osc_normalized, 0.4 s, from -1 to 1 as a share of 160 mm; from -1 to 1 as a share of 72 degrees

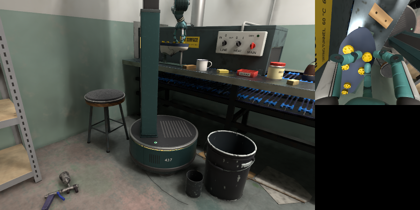R 163 339 885, -1 -1 -100, -83 -55 1, 32, tips 0 -24 152, 21 12 152, -21 12 152. Base. Camera -197 -1219 910, 11 93 -35, 99 -11 3

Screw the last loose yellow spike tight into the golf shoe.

[0.003, 0.004, -0.011, 0.003, -0.002, 0.397, 0.87, 0.000, 0.026, -0.006, -0.034, -0.023, -0.017, 0.027, -0.014, -0.012, 0.000, 0.000, 0.000]
